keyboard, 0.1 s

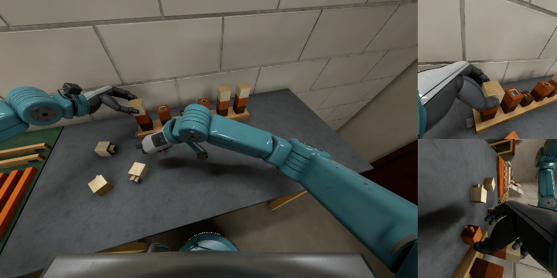R -173 391 281, -27 77 58, -91 0 -42, 59, tips 15 10 124, 21 84 125, 4 84 126. L -259 317 390, 74 65 19, 24 1 -97, 34, tips 16 -21 124, 22 -70 125, 4 -70 125. Base. Camera 459, 0 79 61, 100 0 0

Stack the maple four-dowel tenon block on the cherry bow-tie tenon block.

L> x15
